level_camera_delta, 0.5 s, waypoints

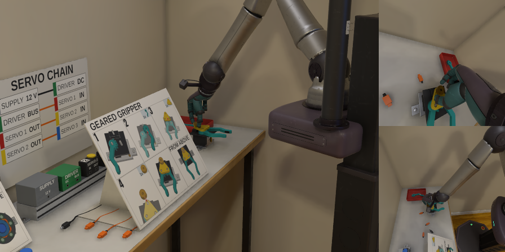R 20 567 1858, 1 100 1, -43 0 90, 19, tips 15 23 124, 15 70 125, 6 44 73, -10 40 65, -22 39 59. Base. Camera 650, 0 30 95, 100 1 0

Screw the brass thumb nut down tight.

R502500499499362500501t500500500i500500500m500500501r500500501l500500500 B500500500
